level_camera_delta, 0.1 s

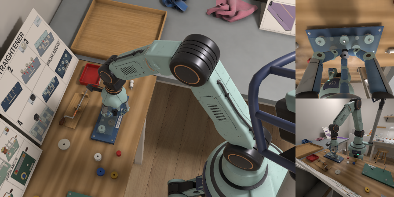R -73 1184 731, -1 100 0, 72 1 70, 19, tips 0 -18 146, 15 9 146, -15 7 147. Base. Camera 1242, 4 83 56, 100 -4 0

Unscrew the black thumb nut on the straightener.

R500500501501445500485t500510496i488491493m515494492
